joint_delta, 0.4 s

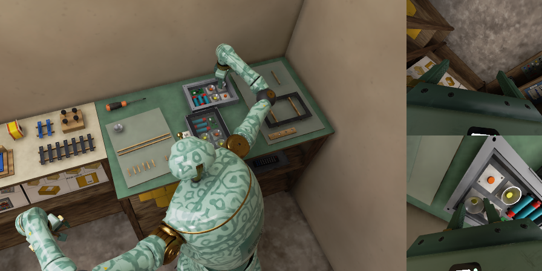R joints 128 91 -87 87 143 -141 36, 447 -606 852, -3 0 -100, -23 97 1, 42. L joints 6 126 11 99 151 -92 42, 525 440 880, 0 -1 -100, -1 100 -1, 110. Torso joints 92. Base. Camera -64 423 2138, 27 -46 -85, -82 -57 5

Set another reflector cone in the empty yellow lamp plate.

R488506491506473539472495 B500500500
